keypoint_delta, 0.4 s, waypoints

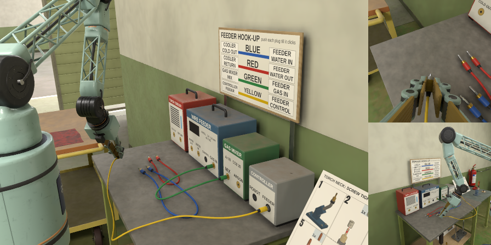R -344 642 1567, 14 83 55, 97 0 -25, 16. Camera 726, -2 31 95, 100 5 0

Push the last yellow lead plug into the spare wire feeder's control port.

R624456465574499476536499468
